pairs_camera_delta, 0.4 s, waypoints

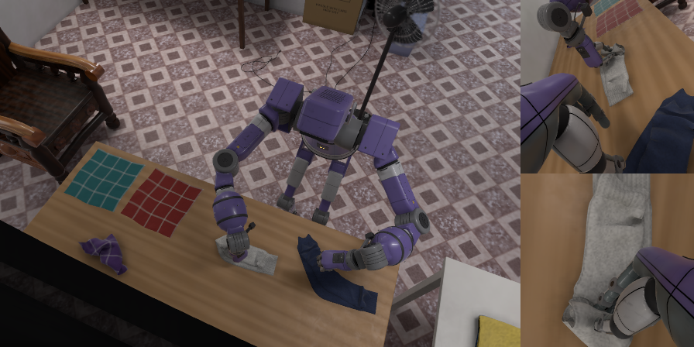R -113 283 1401, -47 -15 87, 41 83 37, 2, tips 15 34 125, 25 50 126, 6 52 126, -10 43 56. L 242 324 1236, -1 52 85, 98 16 -8, 24, tips 15 -19 124, 15 -74 125, 7 -43 74, -10 -40 66. Base. Camera 2184, 1 -52 -86

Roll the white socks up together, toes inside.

R: position x=+2 y=+2 z=-3 grip=+12 thumb thumb_x=+0 thumb_y=-3 thumb_z=-1 index index_x=-1 index_y=+11 index_z=+1 middle middle_x=+0 middle_y=+12 middle_z=+0 ring ring_x=+0 ring_y=-2 ring_z=+7 | L: position x=+0 y=+0 z=+0 rotation rx=+0.2 ry=+0.4 rz=+0.3 grip=+1 thumb thumb_x=+0 thumb_y=+0 thumb_z=+0 index index_x=+0 index_y=+0 index_z=+0 middle middle_x=+0 middle_y=+0 middle_z=+0 ring ring_x=+0 ring_y=+0 ring_z=+0 | base forward=+0 left=+0 turn_left=+0.0
